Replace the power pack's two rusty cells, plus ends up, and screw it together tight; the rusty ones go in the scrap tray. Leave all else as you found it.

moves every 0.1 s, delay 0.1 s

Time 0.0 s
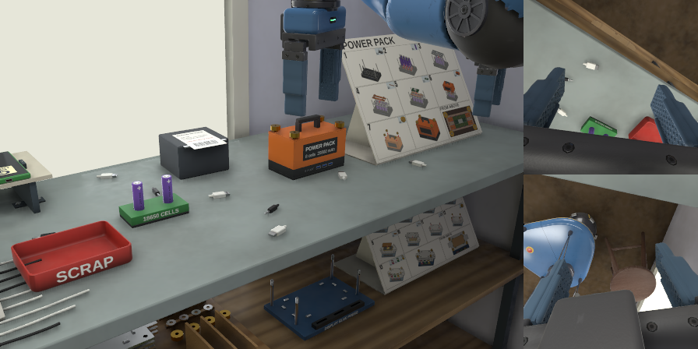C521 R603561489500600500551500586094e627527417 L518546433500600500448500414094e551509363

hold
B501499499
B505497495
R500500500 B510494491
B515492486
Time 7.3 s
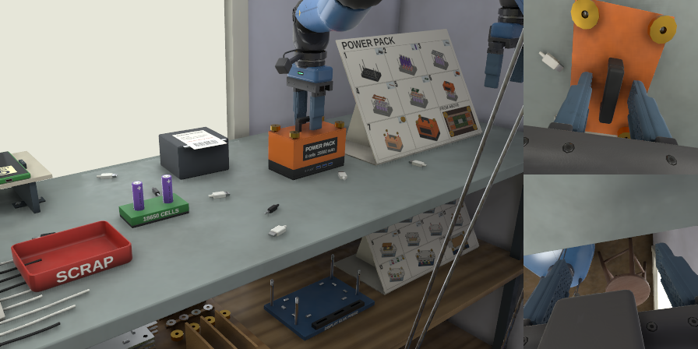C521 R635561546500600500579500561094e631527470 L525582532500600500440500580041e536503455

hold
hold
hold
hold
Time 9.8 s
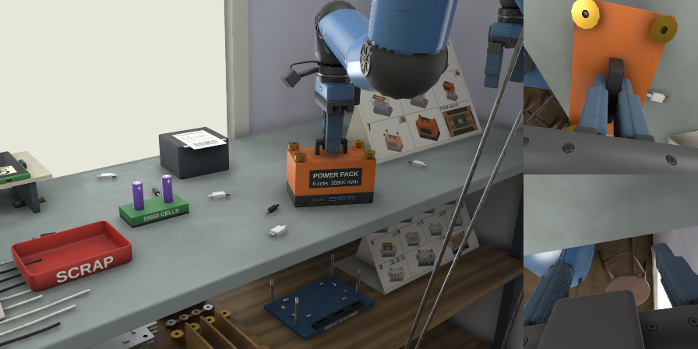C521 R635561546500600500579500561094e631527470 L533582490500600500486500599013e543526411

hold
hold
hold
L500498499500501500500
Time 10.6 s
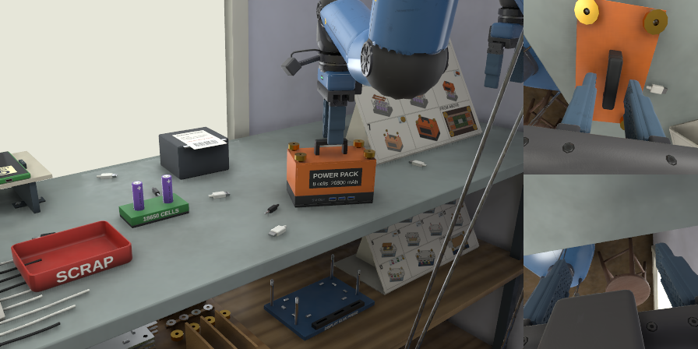C521 R635561546500600500579500561094e631527470 L534574490500600500500500600032e543526411

L515487494499541500500
L517491494500546500500
L517493494500549500500
L517494494500549500500
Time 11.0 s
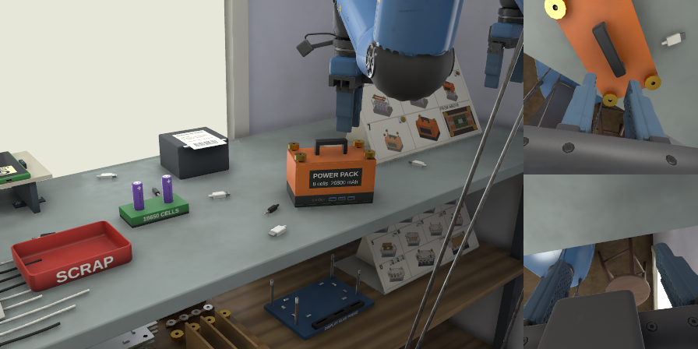C521 R635561546500600500579500561094e631527470 L542569487499600500563500577032e545527409

L517495494500548500500
L516497494499544500500
L512503496499532499500
L507510497500519499500
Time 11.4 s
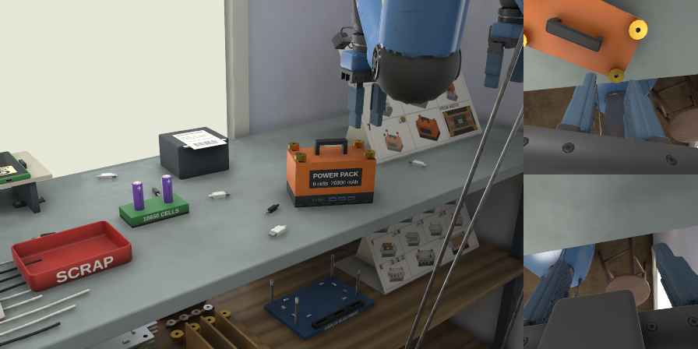C521 R635561546500600500579500561094e631527470 L548569485499600500597501525032e546527407

L504510498500508500500
L502506500500502500500
hold
hold
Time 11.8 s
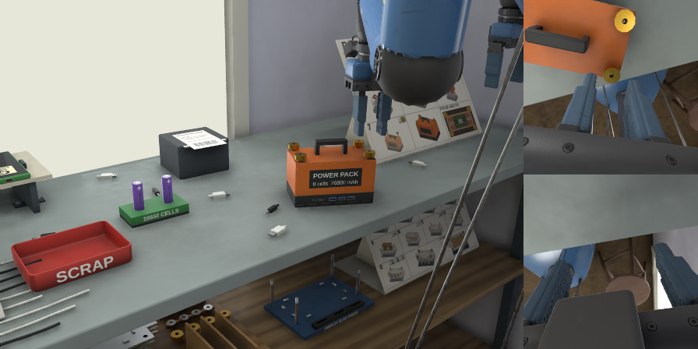C521 R635561546500600500579500561094e631527470 L549572485500600500599500517032e546527406

L500500500
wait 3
L502507499
L503515499500499500500
L502517499
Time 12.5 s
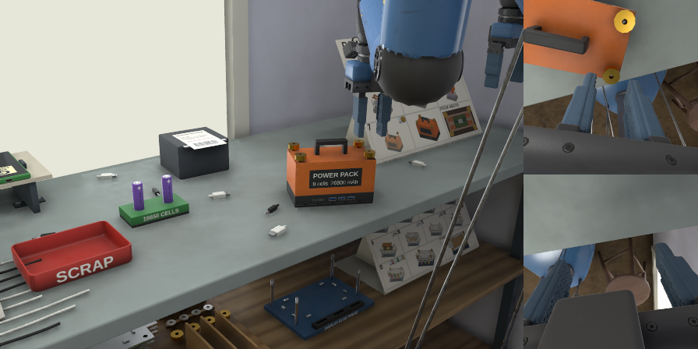C521 R635561546500600500579500561094e631527470 L550574485500600500598500517032e546527406

L500516499
L499514500
L499510500
L500505500
